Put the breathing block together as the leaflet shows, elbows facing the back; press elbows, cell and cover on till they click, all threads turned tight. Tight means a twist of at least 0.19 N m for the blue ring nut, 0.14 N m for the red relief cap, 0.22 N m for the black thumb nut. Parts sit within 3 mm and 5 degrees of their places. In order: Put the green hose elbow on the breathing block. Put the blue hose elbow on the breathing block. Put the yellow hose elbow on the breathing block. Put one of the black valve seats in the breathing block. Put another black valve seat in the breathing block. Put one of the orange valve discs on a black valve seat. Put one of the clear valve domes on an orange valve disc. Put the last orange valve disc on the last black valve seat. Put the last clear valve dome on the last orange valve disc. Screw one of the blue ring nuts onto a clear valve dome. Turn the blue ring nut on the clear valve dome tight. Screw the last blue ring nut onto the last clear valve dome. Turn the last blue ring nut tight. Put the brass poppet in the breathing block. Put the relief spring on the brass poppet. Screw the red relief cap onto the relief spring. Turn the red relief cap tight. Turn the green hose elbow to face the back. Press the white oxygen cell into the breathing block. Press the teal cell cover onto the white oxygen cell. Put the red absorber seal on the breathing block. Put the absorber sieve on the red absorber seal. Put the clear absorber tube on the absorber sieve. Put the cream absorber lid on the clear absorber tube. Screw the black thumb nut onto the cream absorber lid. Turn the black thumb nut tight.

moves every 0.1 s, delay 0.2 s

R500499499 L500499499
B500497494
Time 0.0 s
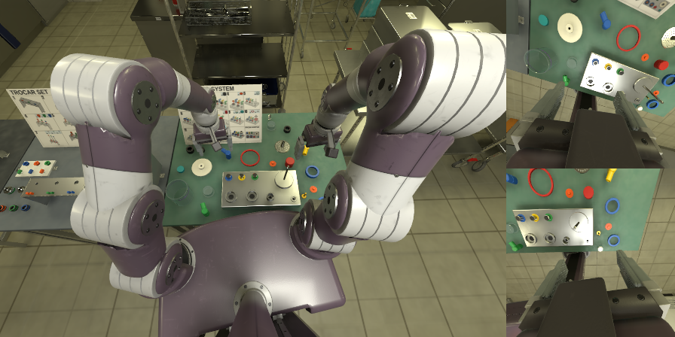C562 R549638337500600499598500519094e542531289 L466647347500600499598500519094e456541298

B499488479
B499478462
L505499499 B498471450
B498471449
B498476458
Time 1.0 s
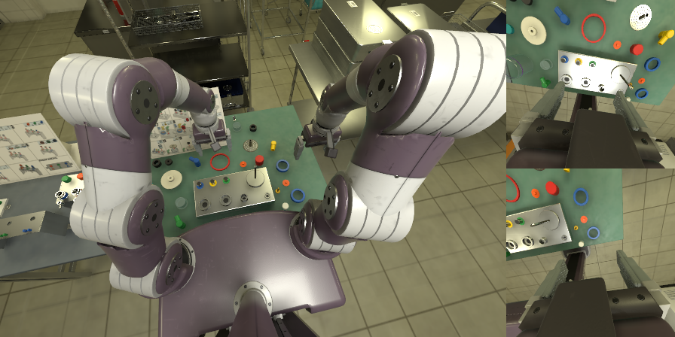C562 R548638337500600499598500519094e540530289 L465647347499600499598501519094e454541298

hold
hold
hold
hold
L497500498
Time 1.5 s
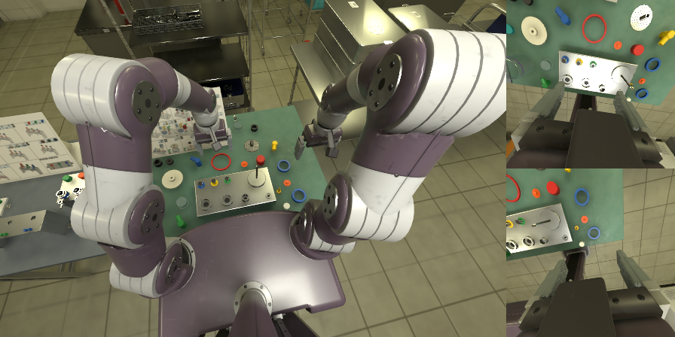C562 R549638337500600499598500519094e541531289 L466647347499600499598501519094e455541298

R500502500 L494501496
R503505501 L488502493
R504508501 L477505487
R504510502 L465509482
R505513504 L455512476
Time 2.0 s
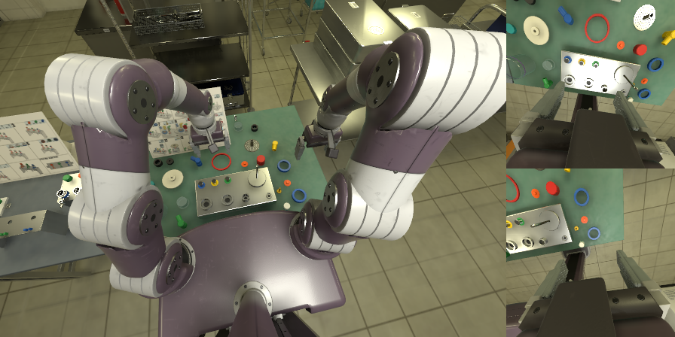C562 R550639338500600499598500519094e542531290 L463648346500600499598500519094e455541298

R506517505 L448513473
R509522506 L445514472
R511525507 L445515471
R511526508501500499500 L445514471
R511526508 L445514471500499501500
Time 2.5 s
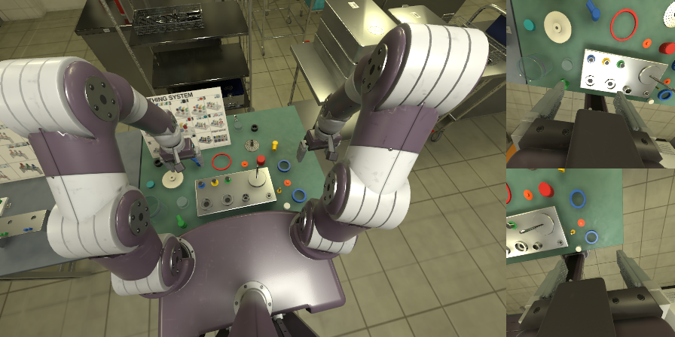C562 R554649341500600499598501519094e545534300 L438655333501600499598499519094e444540295

R510523507 L445514471
R509519506502500500500 L446514471
R507515504 L451513474500500502500
R506512503 L459511478
R504509502 L471507484
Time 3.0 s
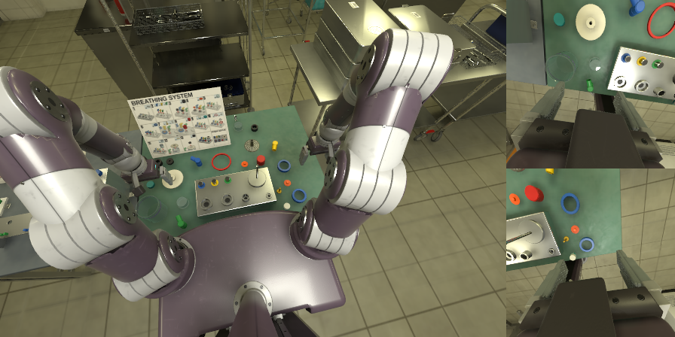C562 R559662345500600500598500519094e550542312 L410663319502600500598498520094e426542292

R503506502 L482504490
R502503501 L491502495
R502501500
hold
hold
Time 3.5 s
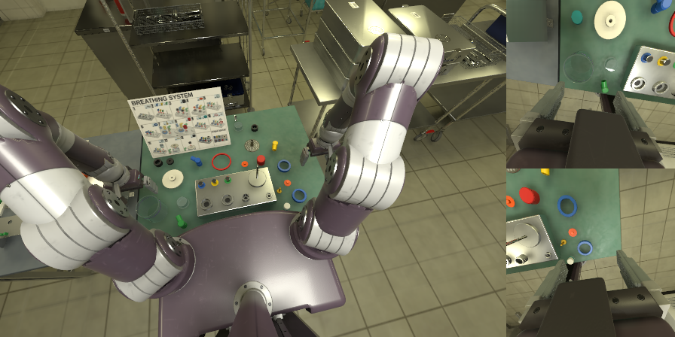C562 R560665346500600500598500520094e552545316 L399666314501600500598499520094e417545290

hold
hold
R500499499
R500498498 L501498498
hold
hold
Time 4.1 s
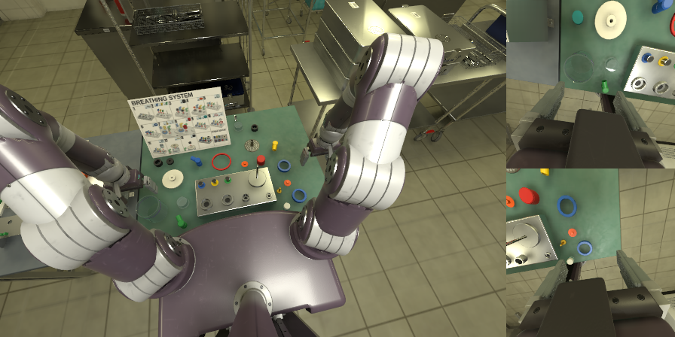C562 R560665346500600500598500520094e552545316 L399666314500600500598500520094e417545290

hold
hold
L503504498500497500460
L506510496500494500460
L512520492500488500460
L518529489501482500488
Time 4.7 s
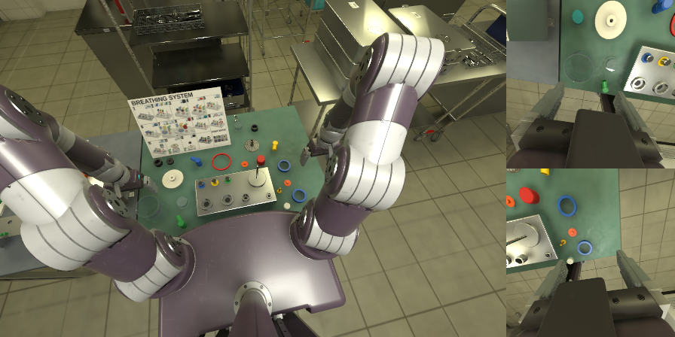C562 R560665346500600500598500520094e552545316 L399666313500600500598500521092e417545291

L524539486501477500500
L527545484500474500500e491535529
L529547481500476500500e492541531
L529544480501481500500e495543529
L526533479501493500500
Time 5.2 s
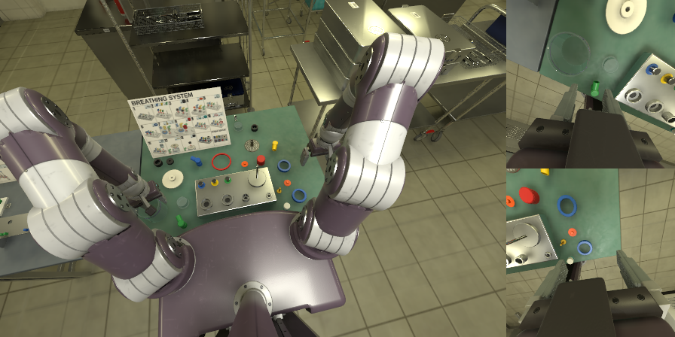C562 R560665346500600500598500520094e552545316 L409684308500600500585500553048e414557301

L521520479501505500500
L514510482501510500500
L509504487500510500500
L505501493500508500500
L503500496500505500500
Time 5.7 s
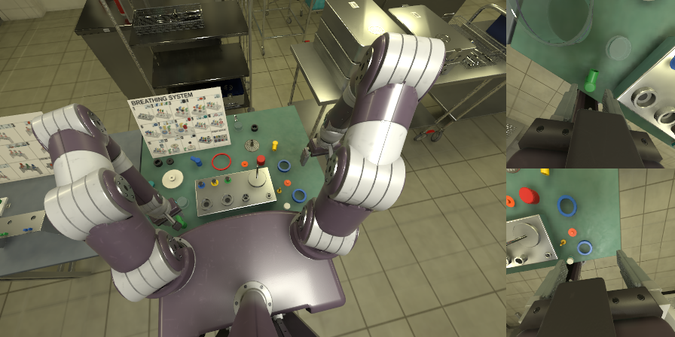C562 R560665346500600500598500520094e552545315 L421699298500600500580500560048e413574310

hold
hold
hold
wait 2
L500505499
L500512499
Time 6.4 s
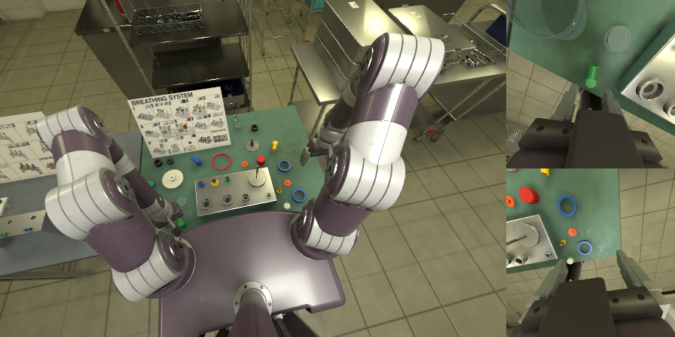C562 R560665346500600500598500520094e552545316 L422700296500600500585500553048e413575311

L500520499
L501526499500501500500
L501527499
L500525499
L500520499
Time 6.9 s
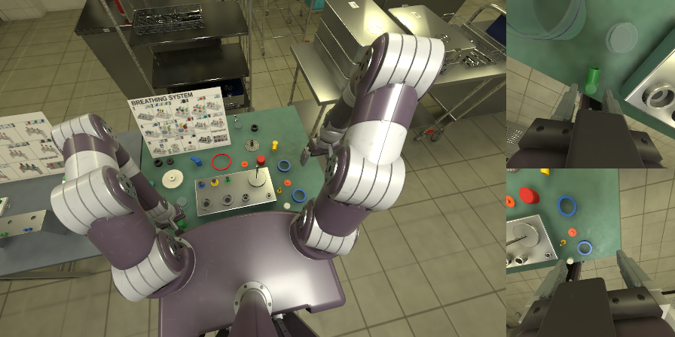C562 R560665346500600500598500520094e552545316 L422708296500600500585500553048e412584313

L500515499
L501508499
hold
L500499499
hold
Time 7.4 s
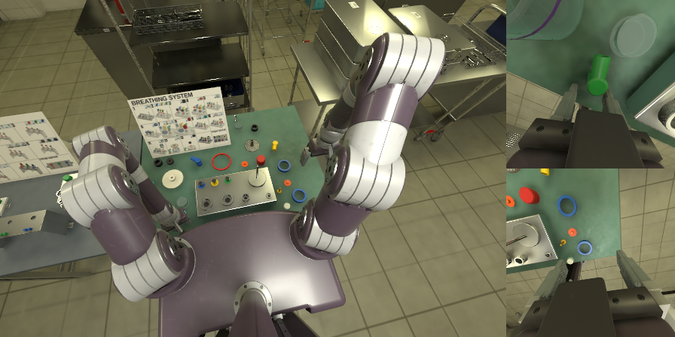C562 R560665346500600500598500520094e552545316 L423718296500600500585500553048e411595315

L500498499
L500493499
L500487499
L500477499
L500469500500501500500
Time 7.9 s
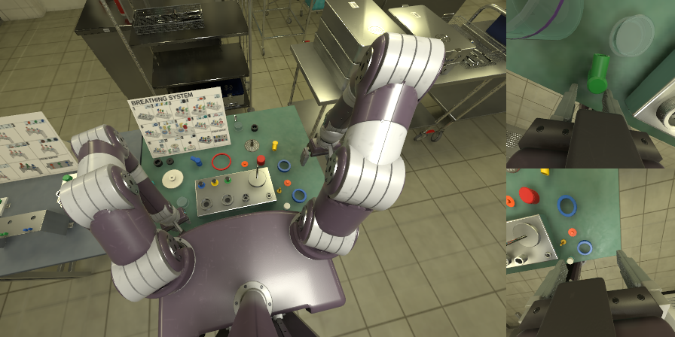C562 R560665346500600500598500520094e552545316 L423716295500600500585500553048e411593315

L499472500500509500500
L497481500500519500500
L496491501500529500500
L496497502500535500500
L496498502499537500500
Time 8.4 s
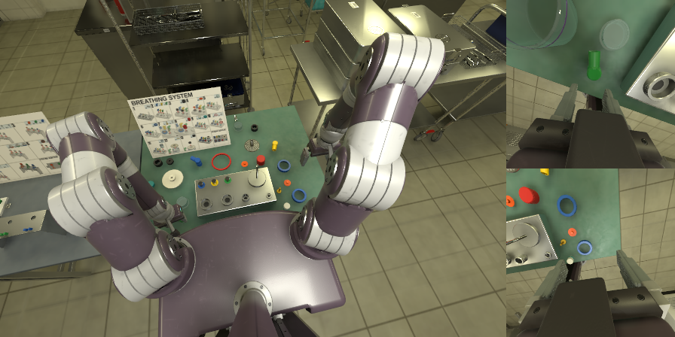C562 R560665346500600500598500520094e552545316 L422704296500600500593500536048e412580312

L496497502500538500500
L497496503500538500500
L498496503500538501500
L498496504500538501500
L498497503500537500500
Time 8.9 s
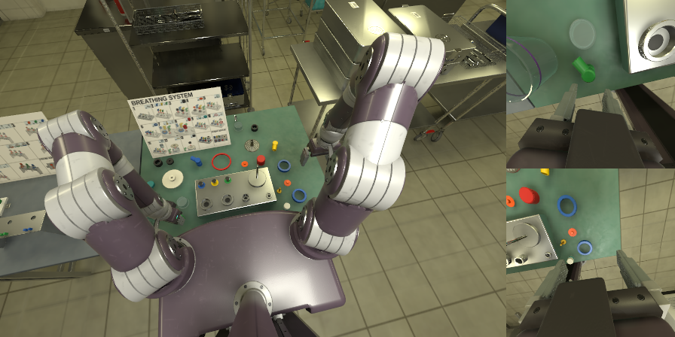C562 R560665346500600500598500520094e552545316 L420703298501600500595499468048e411577310

L498498503500537500500
L499498503500538500500
L499497504500538500500
L499497504500538500500
L499497504501538501500
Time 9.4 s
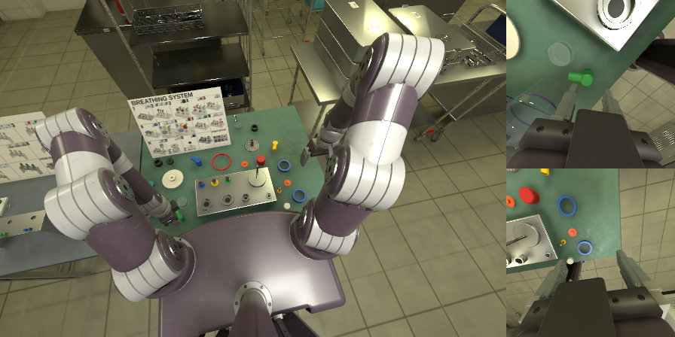C562 R560665346500600500598500520094e552545316 L419702300501600500551499414048e412576310

L499497503501538501500
L499497503500537500500
L498497503500537500500
L498497504500537500500
L499498504500536501500
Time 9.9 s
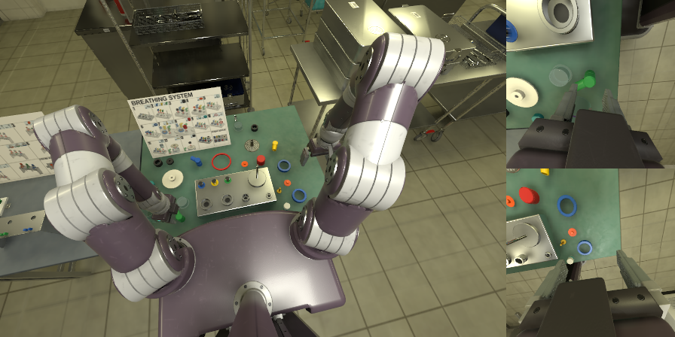C562 R560665346500600500598500520094e552545316 L418700302501600500484500401048e413574310

L500498503500529501500
L500498501500521500500
L499498500500513500500
L499499500501508500500
hold
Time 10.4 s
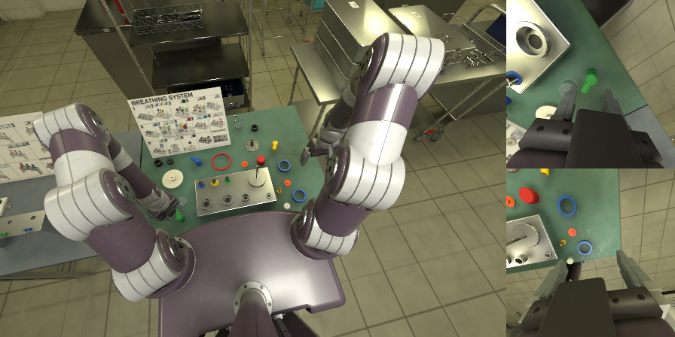C562 R560665346500600500598500520094e552545316 L418699304500600500437500423048e414573310

L500499499500501500500
hold
hold
hold
L501506498
L503513497
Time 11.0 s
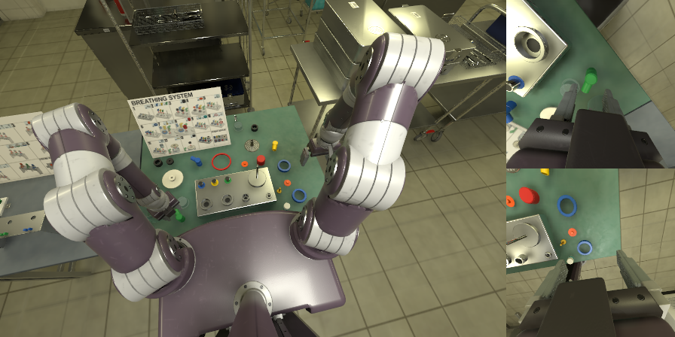C562 R560665346500600500598500520094e552545316 L418699304500600500433500426048e414572310

L504520496e496523510
L504525496e495529512
L503527496
L501526498
L500521499
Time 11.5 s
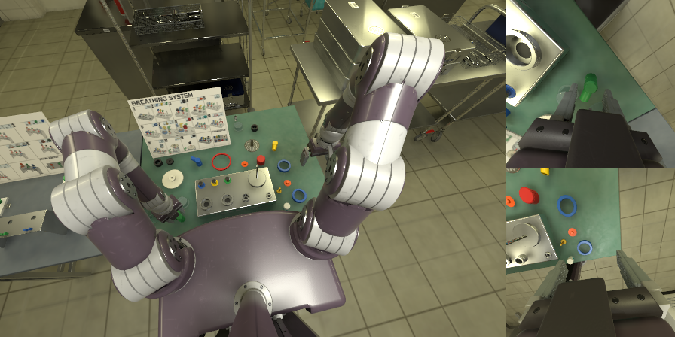C562 R560665346500600500598500520094e552545316 L419708303500600500433500426048e412581314

L500515499
L500508499
L500502499
hold
hold
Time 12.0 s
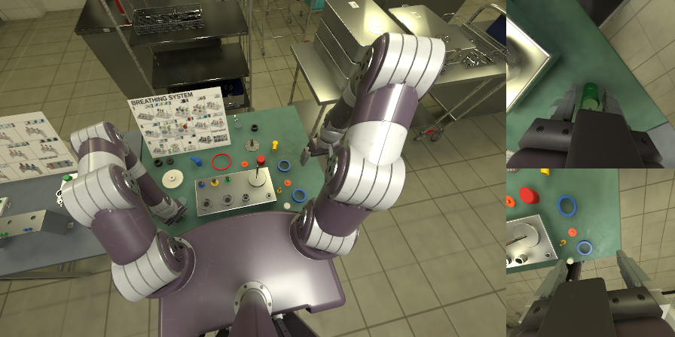C562 R560665346500600500598500520094e552545315 L419718303500600500433500426048e411592316

R498502503500501500460 L500499499500501500469
R494506509500502500460
R489512518500503500467
R484517526500505500500
R479522535500507500500
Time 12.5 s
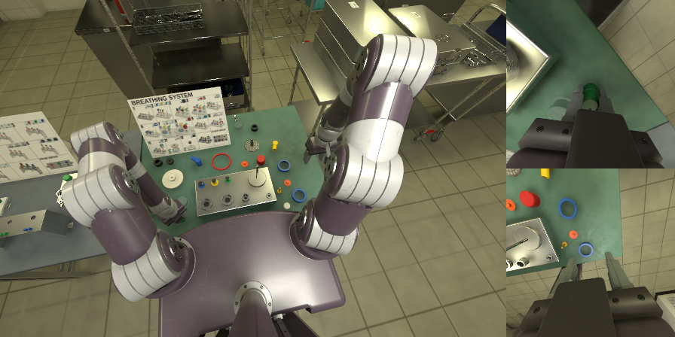C562 R559667349500600500598500518054e552546318 L419718303500600500432500427027e411592316

R475525541501508500500 L500498499
R473527543501508500500 L500493499
R473528544501508501500 L501486500500498500500
R473528544501508501500 L506479505500491500500
R474528544501508501500 L511475511500481500500
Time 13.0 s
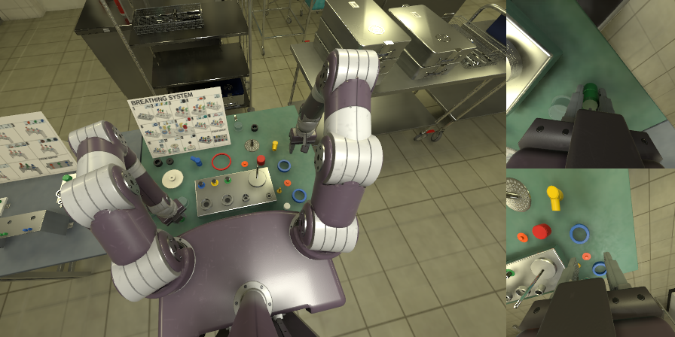C562 R547680369501600499600499505049e545560333 L419716303500600500432500426028e411591316

R474527543501508501500 L517475518500471499500
R475526541502508501500 L520478524501463499500
R480521534502507500500 L522480525500460499500
R485516526502505500500 L523480525500459499500
R489510517502503501500 L524481524500459499500
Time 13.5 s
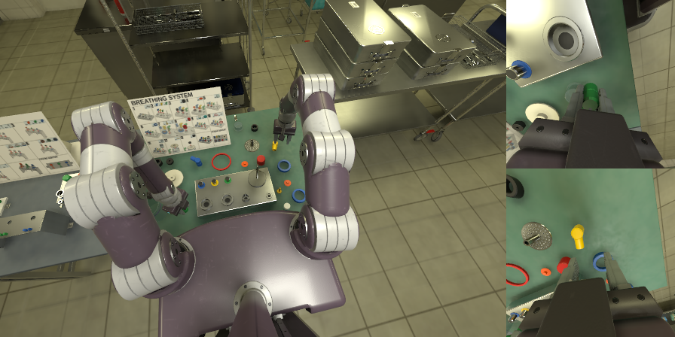C562 R534695391501600498599499490049e537582346 L427704311499600500474500403027e423578317

R493506510501502501500 L525483523501459499500
R496502506 L527487522501459499500
R498501503501501500500 L528490522500459499500
L529492521500460498500
L529492521500461499500
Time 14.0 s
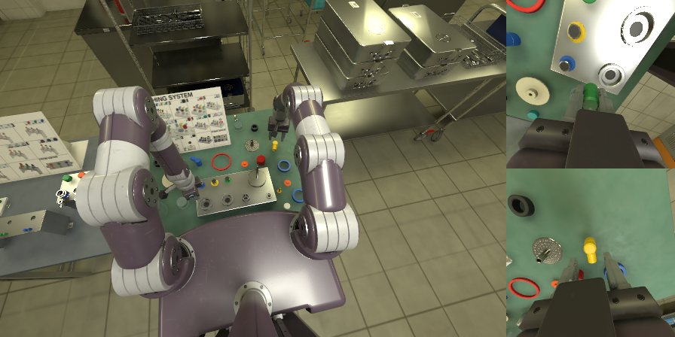C562 R529700399500600499599500485049e534593349 L440696324499600501547501412027e439569318

L530493521500460499500
L531495521500459499500
L532496522500459499500
R500499499 L532497523500459500500
L531499522500461501500
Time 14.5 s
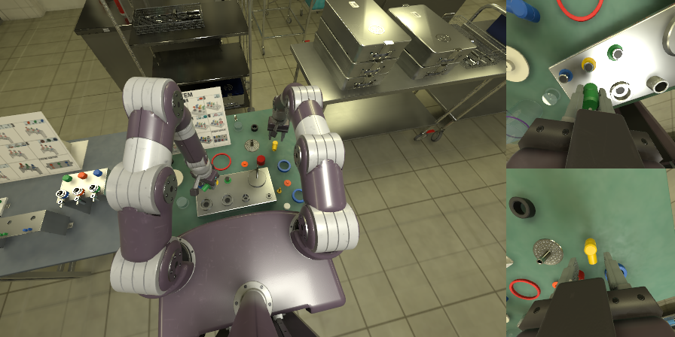C562 R529700399500600500599500485049e533593349 L455693334501600500594500466027e453566322

L528501518500465500500
L521502512500473499500
L513502508501482499500
L507501505501489499500
L504501502500494499500
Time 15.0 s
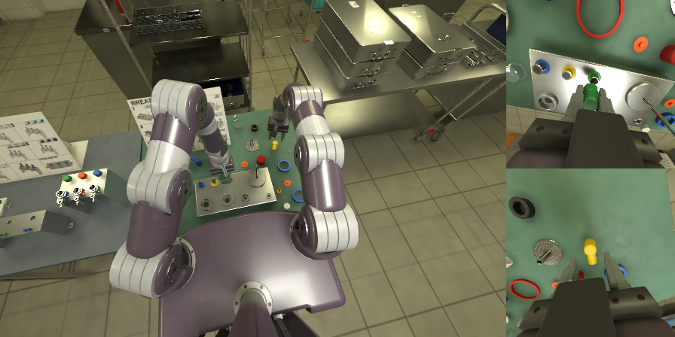C562 R529700399500600500599500485049e533593349 L469694343499600500597501526027e463569323

L502500500500497500500
hold
hold
hold
hold
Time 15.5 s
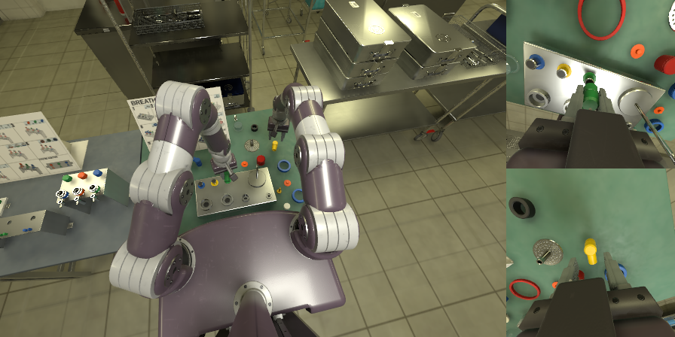C562 R529700399500600500599500485049e533593349 L471694345499600500594501534028e465570323

hold
hold
L499499499
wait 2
R499505499 L498504499
R499512500500501500500 L496509500500499499500
R500520500 L496512500
R500526501 L498513500
R500528500501501500500 L499513500
R500525499 L500513499
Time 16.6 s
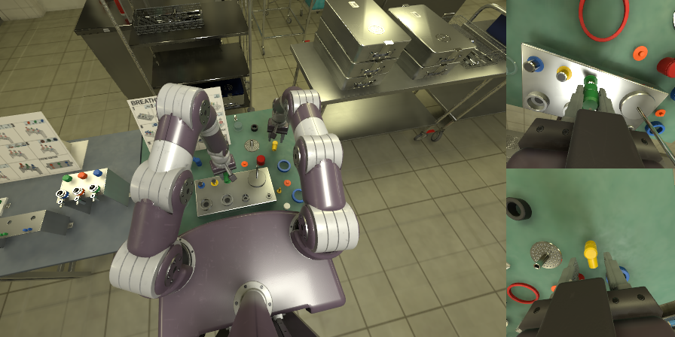C562 R529705399500600499599500484049e533598350 L470697345500600500594500535028e464573325

R499520498 L499514499
R499515499 L499512499
R499508499 L499510499
L499510499
L499511499
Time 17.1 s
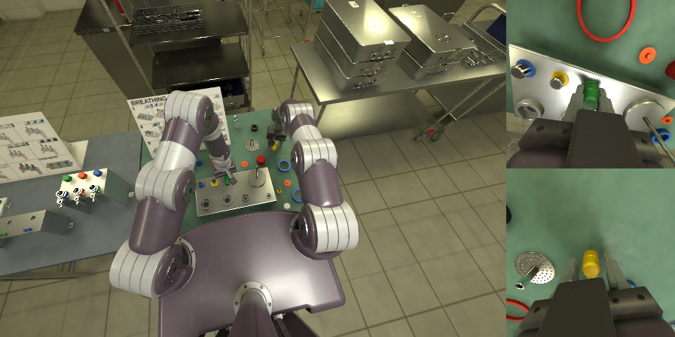C562 R529718399500600500599500483049e533610350 L469704345500600500594500535028e465579327

hold
L499505499
L499501499
L499499499
hold
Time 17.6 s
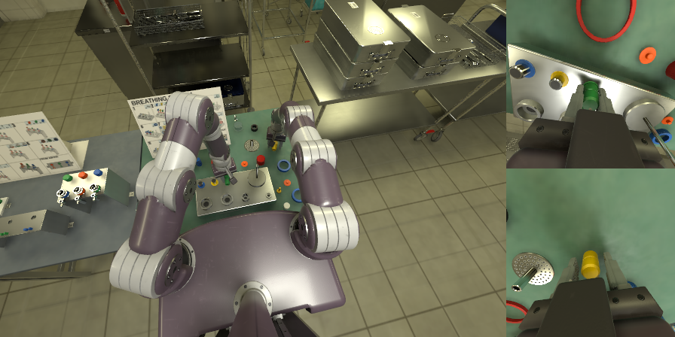C562 R529718400500600500599500483049e533612351 L469705346500600500594500535028e465580328

hold
hold
hold
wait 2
R499499498
hold
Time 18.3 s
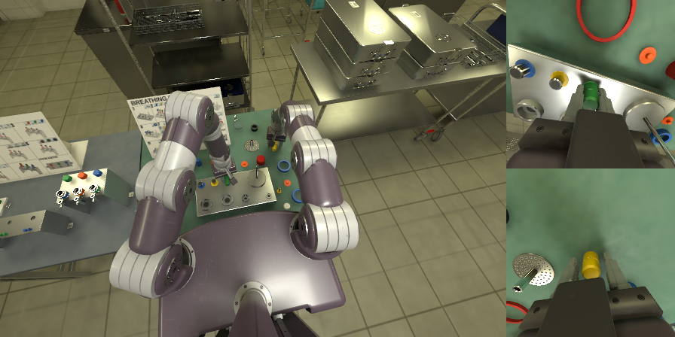C562 R529718399500600500599500483049e533611350 L470705345500600500594500535027e465579327

hold
L499499499500500500521
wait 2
L499499499
L499494499
L500486499
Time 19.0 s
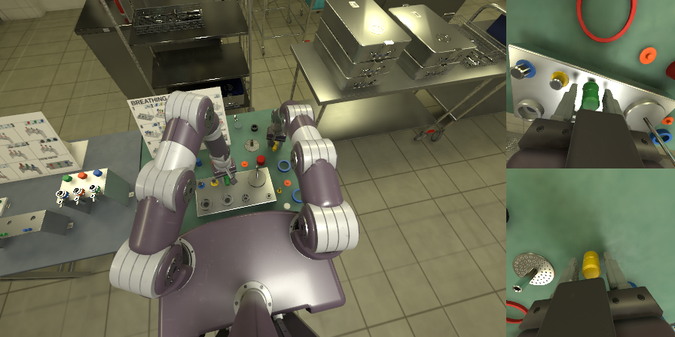C562 R529718399500600500599500483049e533611350 L470704345500600500594500535048e465579327

L500476499
L498469499
L493471503500496500500
L486480509500491499500
L474490518500484499500
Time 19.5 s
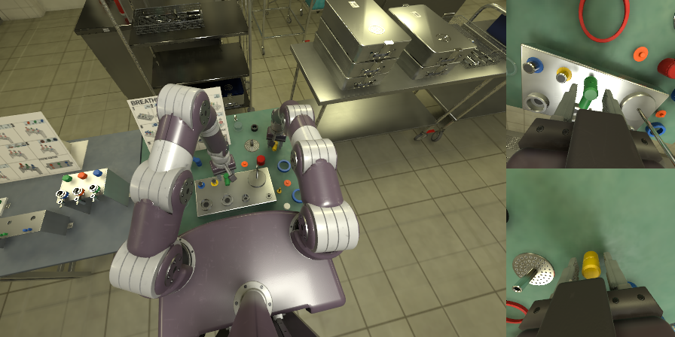C562 R529718399500600500599500483049e533611350 L469696345500600500594500535048e464571324

L463498527500478500500
L456505532500476500500
L452510533500476500500
L451513532500477501500
L453515530501479501500
